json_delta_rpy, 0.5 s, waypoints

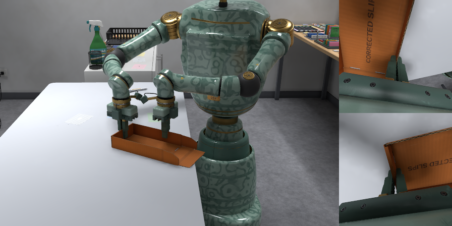R 555 -204 786, -1 0 -100, 0 100 0, 6. L 491 -55 793, 1 0 -100, -100 1 -1, 1. Base. Camera 1640 592 1405, -81 -45 -37, -48 88 0

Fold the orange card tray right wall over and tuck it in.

{"right": {"position": {"x": -0.5, "y": -0.5, "z": -10.5}, "rotation": {"roll": -0.2, "pitch": -0.1, "yaw": 0.2}, "grip": 0.00}, "left": {"position": {"x": 0.0, "y": 1.9, "z": -3.2}, "rotation": {"roll": 0.2, "pitch": 0.2, "yaw": 0.1}, "grip": 0.00}}
